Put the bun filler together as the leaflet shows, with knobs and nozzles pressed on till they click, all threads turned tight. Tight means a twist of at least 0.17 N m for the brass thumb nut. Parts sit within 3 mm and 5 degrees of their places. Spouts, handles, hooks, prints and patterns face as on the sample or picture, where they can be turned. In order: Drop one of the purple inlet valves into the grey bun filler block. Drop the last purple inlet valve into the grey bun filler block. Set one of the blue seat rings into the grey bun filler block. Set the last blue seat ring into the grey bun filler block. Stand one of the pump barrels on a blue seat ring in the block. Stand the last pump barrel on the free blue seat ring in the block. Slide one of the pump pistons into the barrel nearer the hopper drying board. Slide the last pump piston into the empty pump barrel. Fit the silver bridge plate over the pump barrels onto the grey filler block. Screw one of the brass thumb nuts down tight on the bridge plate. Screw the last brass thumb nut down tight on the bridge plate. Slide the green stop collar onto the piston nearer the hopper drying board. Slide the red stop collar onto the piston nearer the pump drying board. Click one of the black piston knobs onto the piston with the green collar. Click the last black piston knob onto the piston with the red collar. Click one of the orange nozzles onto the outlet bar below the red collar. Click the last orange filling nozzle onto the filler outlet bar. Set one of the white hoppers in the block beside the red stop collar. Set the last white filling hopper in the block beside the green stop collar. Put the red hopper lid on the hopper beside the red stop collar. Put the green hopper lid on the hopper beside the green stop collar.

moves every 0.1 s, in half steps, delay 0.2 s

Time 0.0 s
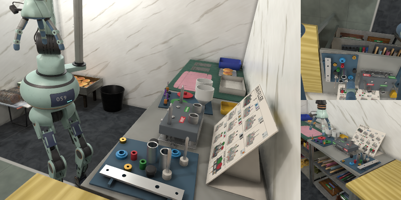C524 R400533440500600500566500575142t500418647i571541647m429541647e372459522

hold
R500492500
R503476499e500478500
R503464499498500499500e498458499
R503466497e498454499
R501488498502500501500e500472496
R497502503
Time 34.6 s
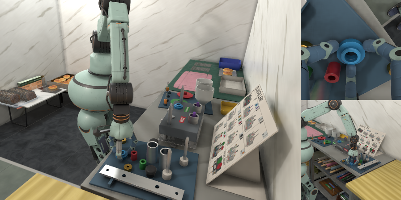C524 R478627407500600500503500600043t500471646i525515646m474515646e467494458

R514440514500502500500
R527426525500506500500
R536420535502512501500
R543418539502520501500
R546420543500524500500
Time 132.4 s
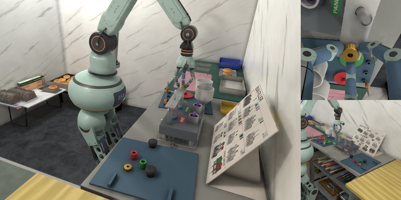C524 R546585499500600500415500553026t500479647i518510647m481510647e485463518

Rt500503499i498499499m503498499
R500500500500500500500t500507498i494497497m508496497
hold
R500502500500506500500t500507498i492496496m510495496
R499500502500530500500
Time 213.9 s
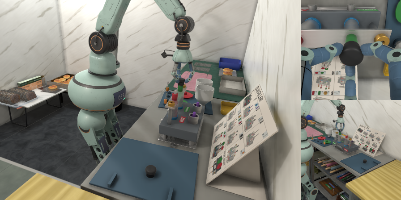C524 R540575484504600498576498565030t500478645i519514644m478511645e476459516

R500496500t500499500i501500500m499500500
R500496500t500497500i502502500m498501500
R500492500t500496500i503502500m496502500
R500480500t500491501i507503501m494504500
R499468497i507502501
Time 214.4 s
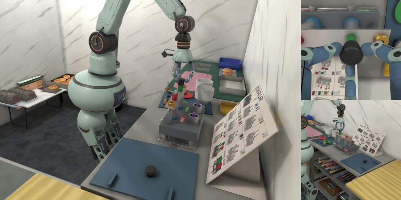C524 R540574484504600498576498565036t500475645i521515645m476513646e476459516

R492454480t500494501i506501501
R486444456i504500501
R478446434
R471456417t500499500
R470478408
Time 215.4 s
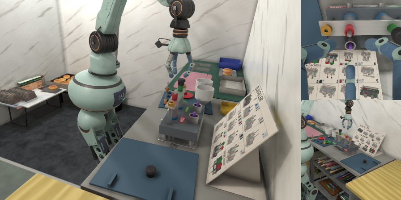C524 R530561452503600500577498564052t500466646i529517647m470516646e472460505

R471558417
R472556419499502502500
R471556417
R471556417499500502500
R471558417
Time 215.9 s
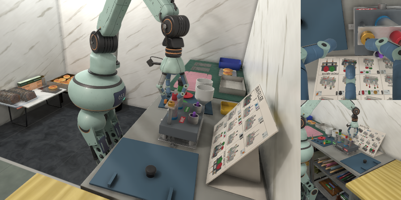C524 R522576429502600500578498563052t500466646i529517647m470516646e477470488

R474560420497502501500
R474564420497502501500
R476568423
R476570427499502502500
R477572430
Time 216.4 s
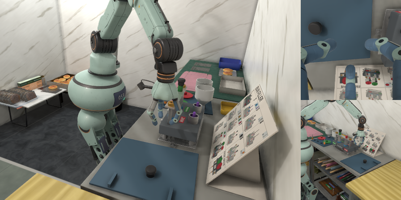C524 R514593406501600500578499563052t500466646i529517647m470516646e478486470

R478574434
R479572437
R484556451
R489538466
R494520483
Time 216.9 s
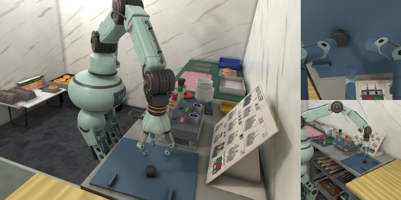C524 R507613387500600500578500562052t500466646i529517647m470516646e478507456

hold
hold
R502500501
R502504501
R500518500
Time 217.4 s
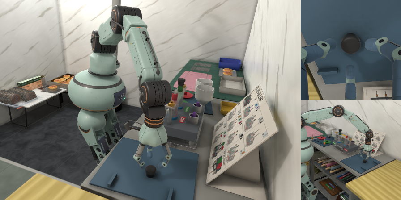C524 R506616385500600500579500562052t500466646i529517647m470516646e477510454

R500532500
R501536498
R501530498
R500516500
hold
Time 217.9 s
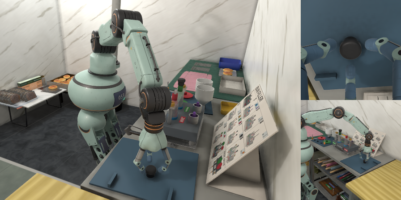C524 R507623385500600500579500562052t500466646i529517647m470516646e478515453

hold
R500502500t500505500i495497500m504498500
Rt500511500i490494500m510495500
Rt500511500i490494500
Rt500504500i495497500m509496500
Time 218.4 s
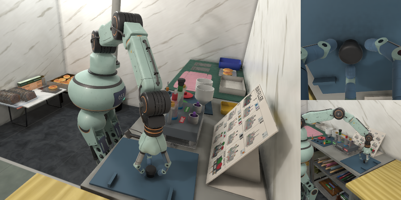C524 R507624385500600500579500562044t500471646i526515647m473515646e478515453

Rt500499500i499500500m501500500
Rt500510496i486492493m512493494
Rt500522490i473485484m524486486
Rt500530484i464480474m534481476
R500488500
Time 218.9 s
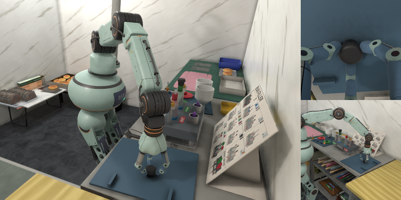C524 R507624385500600500579500562032t500476646i520512646m479511646e478515453

R501472503t500527485i466480475
R505450510
R508434524
R512420541
R518416556
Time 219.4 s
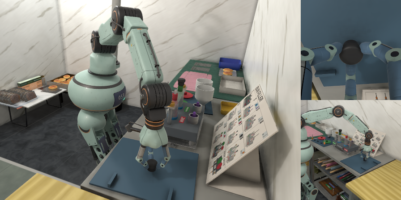C524 R508614387500600499579500562030t500477645i520512646m480511645e478506456

R522414566502498501500
R524422573
R526432578
R529436583502498501500
R530442590
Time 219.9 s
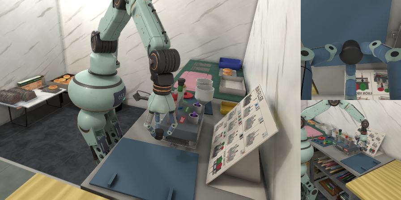C524 R514593405500600499578500563030t500478645i520512646m480511645e478485471

R530448590
R532450591502498501500
R532450591i467479475m534483476
R532450593
R532450593
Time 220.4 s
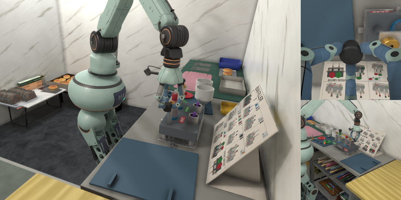C524 R522578430500600499577501564030t500478645i520512646m480512645e478470490

R530452590500498500500
R530454586
R524462569
R517474547
R508486524
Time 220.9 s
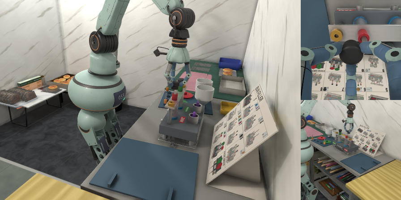C524 R530565453500600498576501565030t500477645i520512646m480512645e474461506

hold
hold
hold
R500520500
R499538502
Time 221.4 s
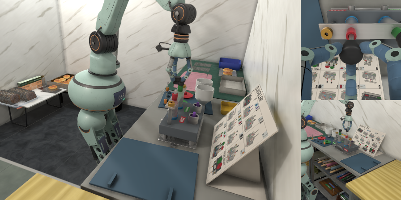C524 R531563457500600499576501565030t500477645i520512646m480512645e473460507

R500536500
R500528500
R498524499
R500522500i465480475m533482477
R500522500
